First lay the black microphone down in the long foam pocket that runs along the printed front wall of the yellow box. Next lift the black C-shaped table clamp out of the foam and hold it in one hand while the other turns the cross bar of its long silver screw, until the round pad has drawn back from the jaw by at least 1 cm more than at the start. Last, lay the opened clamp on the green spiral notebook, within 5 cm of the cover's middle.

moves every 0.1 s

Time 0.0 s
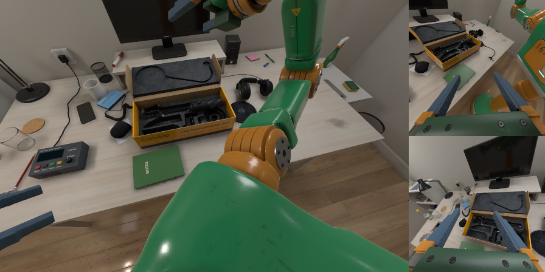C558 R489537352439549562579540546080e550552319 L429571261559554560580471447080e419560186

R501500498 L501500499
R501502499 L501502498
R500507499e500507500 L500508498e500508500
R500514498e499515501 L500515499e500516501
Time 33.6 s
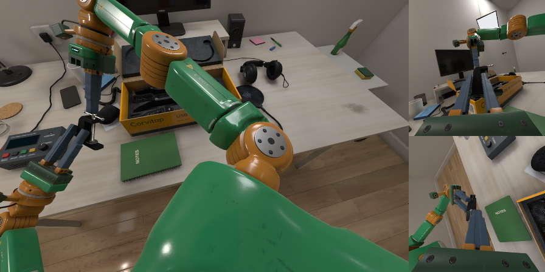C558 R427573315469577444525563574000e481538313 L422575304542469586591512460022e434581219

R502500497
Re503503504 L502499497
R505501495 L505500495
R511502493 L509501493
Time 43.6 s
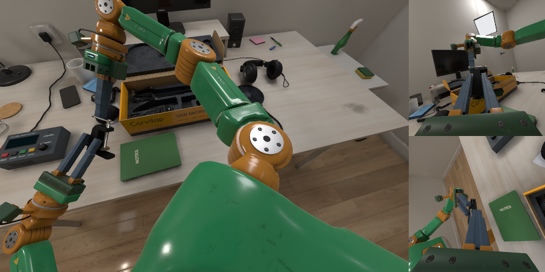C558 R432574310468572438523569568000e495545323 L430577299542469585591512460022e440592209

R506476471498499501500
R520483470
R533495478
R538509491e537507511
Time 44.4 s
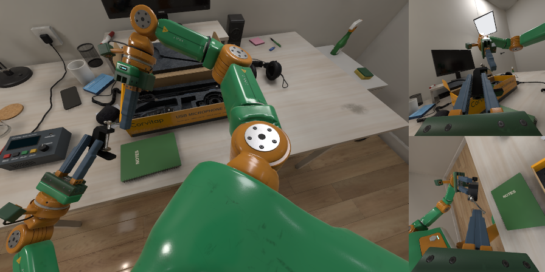C558 R448579307467570436521571567000e513551329 L430579299542469585591513460022e439592210

R473510521
R465495510
R467482496
R477474482
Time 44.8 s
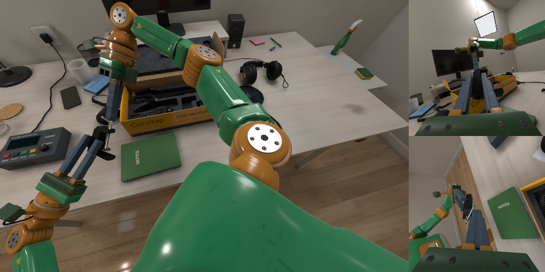C558 R435578312468570436522571567000e496548324 L430579298542469585591512460022e440592209

R492472473
R509475468
R525486473
R536499482
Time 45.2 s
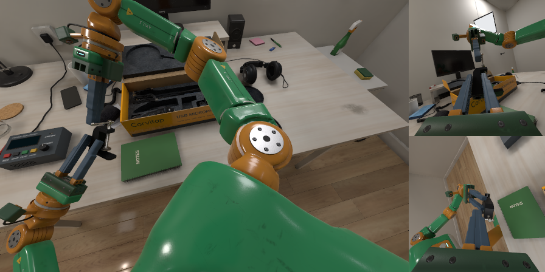C558 R437568301467571437522570568000e502546327 L430579299542469585591513460022e440592210

R537513496
R530523511
R515527522
R498526528
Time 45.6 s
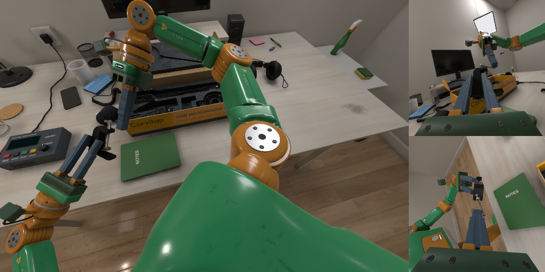C558 R448576305467570437521571567000e514551329 L430579299542469585591513460022e439592210

R481518527
R469505519
R466491506
R469479490
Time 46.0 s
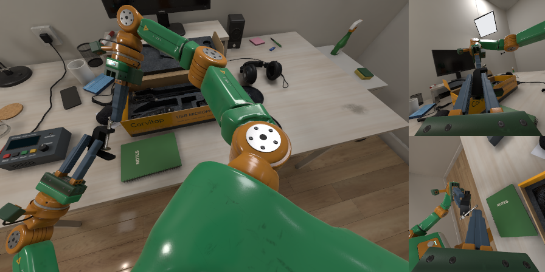C558 R437579313468570436522571567000e499549325 L430579298542469586591512460022e440592209

R481472478
R497471470
R515479470
R530491475
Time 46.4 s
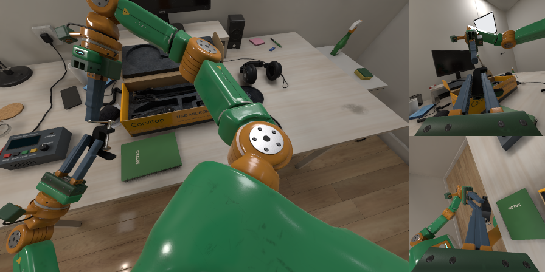C558 R435568303468571437522570568000e499546326 L430578299542469585591513460022e440592210

R536504487e537506511
R536517501
R525525514
R510528525
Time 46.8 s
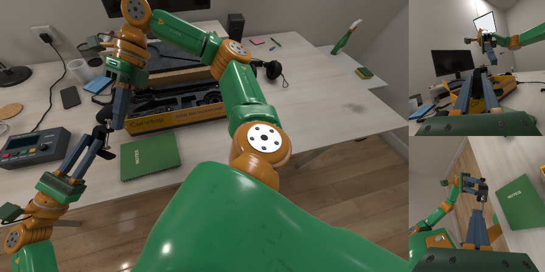C558 R448574303467570437522571567000e514549329 L430578299542469585591513460022e439592210

R493523529
R476513525
R468501515
R468488501
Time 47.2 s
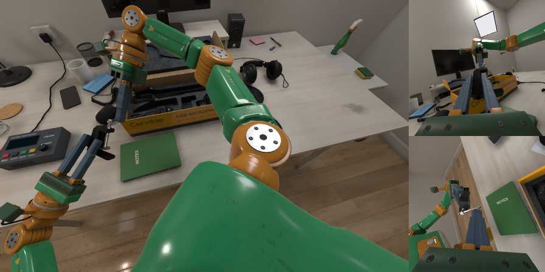C558 R440580314468570436522571567000e502550326 L430578298542469586591512460022e440592209

R476485494
R487490494
R496496497
R499499499
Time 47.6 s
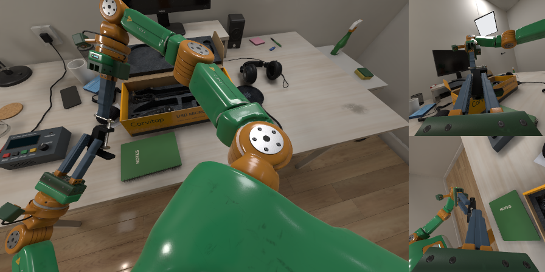C558 R433575313468570436522571567000e494546323 L430578299541469586591512461022e440592209

hold
R501499498500500500500
R501499498
hold
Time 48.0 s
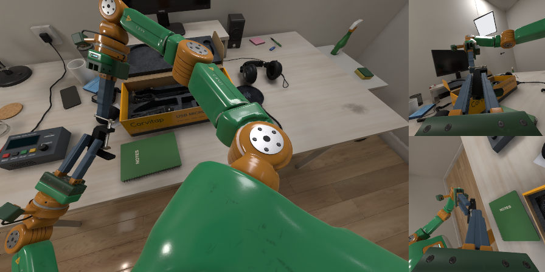C558 R433575313468570436522571567000e493546323 L430578299542469585591513460022e440592209

hold
R505499499
R509498502499500500510 L501500499499500500500
R514496504499500501506 L504505502496500501500
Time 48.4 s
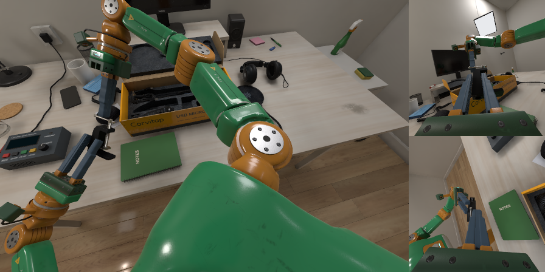C558 R434575314468570436522571567003e494546323 L430578299542470586591512460022e440592209

R517495506499500501513 L508511505491499503500
R519494506500501501500 L512518509485498505500
R520493505501502501527 L515523512481499506500
R520493505502502501500 L517525513479499506500
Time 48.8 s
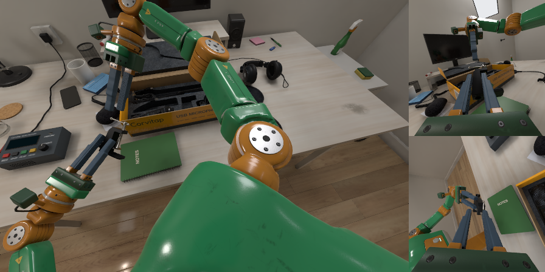C558 R442572317465569437522572566034e503546327 L435586303542491590591509459022e438591206

R519493506502503501517 L516526513478499507500
R519493505502503502500 L515526512479499507500
R518493505503502502509 L514526510480498506500
R515495504502502501500 L512526508482498506500
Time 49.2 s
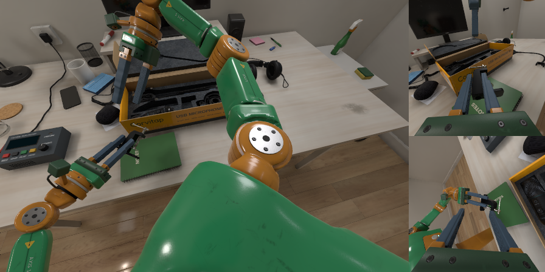C558 R450569320461571441523570568060e513546329 L442598310539525589591505459022e433586207

R511496502 L510527507484499505500
R506498500501501500500 L507528505489499503500
L505528502494499502500
L503523499497500501500
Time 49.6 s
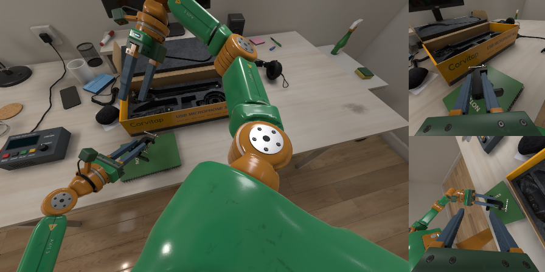C558 R453568321459571443524569569060e516546329 L445611312536542583591502460022e433584212

L500516498
L500508498
hold
hold
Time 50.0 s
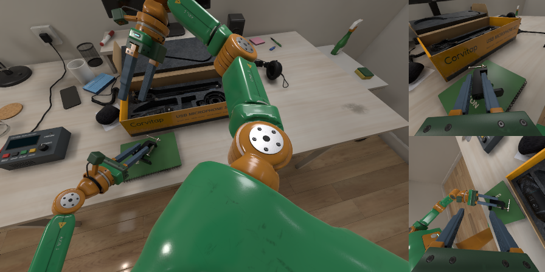C558 R453568321459571443524569569060e516546329 L445616312536543583591502459022e435585213

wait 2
L501499499
L501501499
L501504499
L500505498
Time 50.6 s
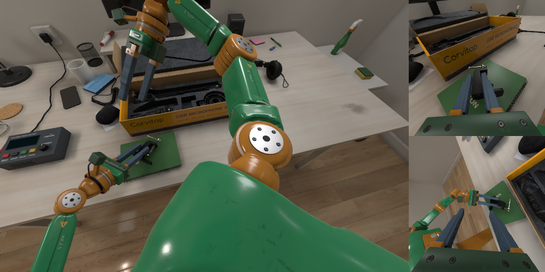C558 R453568321459571443524569569060e516546329 L445617313536543583591502459022e435586213

L500505498
L501504499
L501504499
L501505498
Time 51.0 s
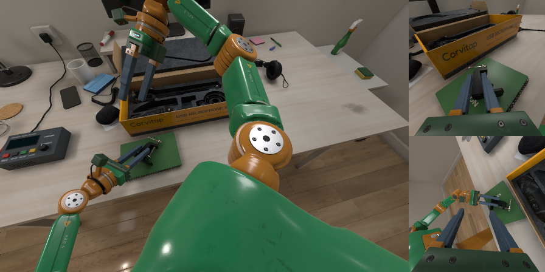C558 R453568321459571443524569569060e516546329 L445619313536543583591502459022e436587213

L501505498
L501499498
hold
hold
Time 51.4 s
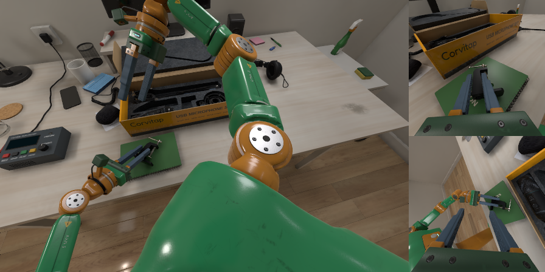C558 R453568321459571443524569568060e516546329 L445620313536543583591502459022e436587213

L500499499
hold
hold
L501499498500500500511
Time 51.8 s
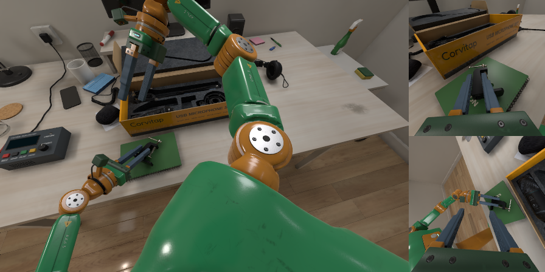C558 R453568321459571443524569569060e516546329 L445620313536543583591502459022e436587214

hold
L500499499
hold
hold
hold
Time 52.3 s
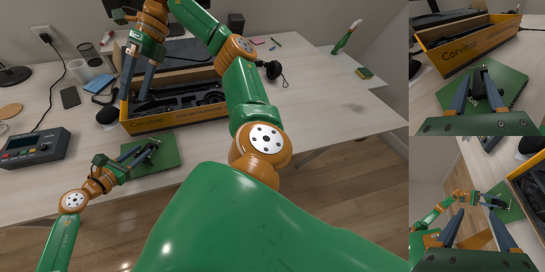C558 R453568321459571443524569569060e516546329 L445619313536543583591502459033e436587214

L500497496
L498493492500500500509
L495485485
L492478479500500500512
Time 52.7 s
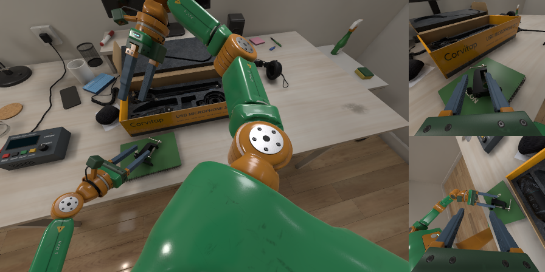C558 R453568321459571443524569568060e516546329 L443616309536544583591502460042e434586210

L490474476
L490471475501500500512
L491469476
L492470478500501500506
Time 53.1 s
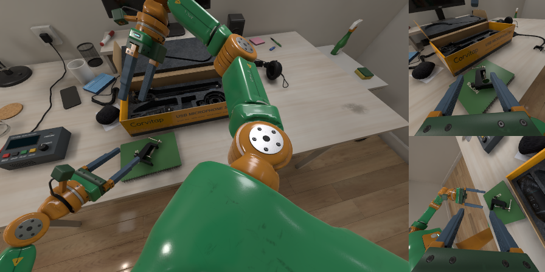C558 R453568322459571443524569568060e516546329 L439604299535543583592502460064e428581199

L494475482
L495482487
L498490493
hold
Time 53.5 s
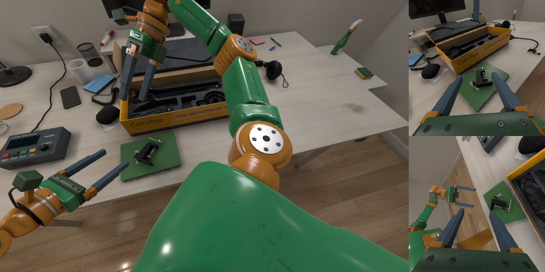C558 R453568322459571443524569568060e516546329 L437596294535544583591502460070e425577194

hold
hold
hold
hold
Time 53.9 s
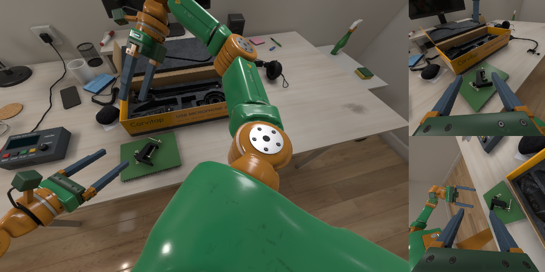C558 R453568322459571443524569569060e516546329 L437596294536544583591502459070e425578194

hold
hold
hold
hold
